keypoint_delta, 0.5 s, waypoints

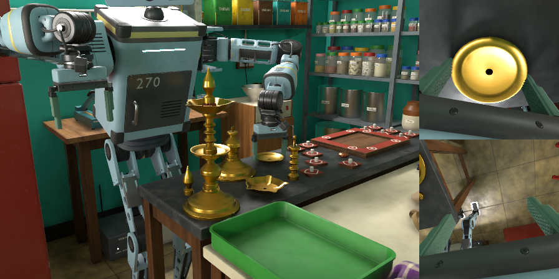R -298 185 872, 0 100 0, -82 0 -57, 110. L 209 429 1313, -1 100 0, -97 -1 -24, 101. Base. Camera 449, -1 26 96, 100 2 0

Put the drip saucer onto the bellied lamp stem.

R501500500498500500498499500 L470404474510501511495499488 B500500500
